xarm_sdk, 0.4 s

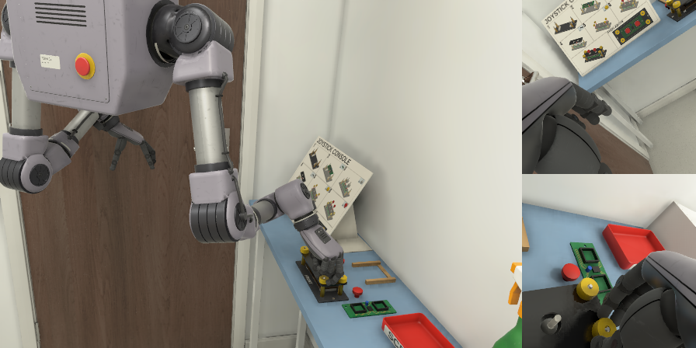R 256 -467 865, 0 1 -100, -20 -98 -1, 18, tips 15 31 124, 22 63 125, 5 65 125, -11 41 65, -27 37 58. L 320 190 1019, 0 0 -100, -70 72 0, 96, tips 15 12 123, 26 -105 124, 5 -106 125, -16 -106 122, -40 -102 103. Base. Camera -721 -684 1484, 87 37 -34, 41 -91 6
right.set_servo_cartesian([256.3, -466.7, 864.8, -179.7, 0.3, -11.6])
right.set_gripper_position(158)
right.move_thumb(15.1, 31.0, 124.2)
right.move_index(21.9, 63.1, 125.1)
right.move_middle(5.0, 64.5, 125.2)
right.move_ring(-11.4, 40.6, 64.8)
right.move_little(-27.0, 37.5, 58.5)
left.set_servo_cartesian([320.5, 189.8, 1018.7, -179.8, -0.2, -135.8])
left.set_gripper_position(850)
left.move_thumb(15.0, 12.0, 123.1)
left.move_index(25.9, -105.4, 124.4)
left.move_middle(5.0, -106.2, 125.3)
left.move_ring(-16.1, -106.4, 121.7)
left.move_little(-39.7, -102.0, 103.2)
base.move(0.0, 0.0, 0.0)

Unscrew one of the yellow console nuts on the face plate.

right.set_servo_cartesian([254.9, -466.3, 865.5, -180.0, 0.2, 36.8])
right.set_gripper_position(18)
right.move_thumb(17.0, 48.7, 118.4)
right.move_index(20.9, 52.7, 122.2)
right.move_middle(5.0, 54.5, 121.2)
right.move_ring(-11.4, 40.6, 60.7)
right.move_little(-27.1, 37.5, 54.9)
left.set_servo_cartesian([319.9, 189.5, 1018.6, -179.9, -0.2, -135.8])
base.move(0.0, -0.1, 0.0)
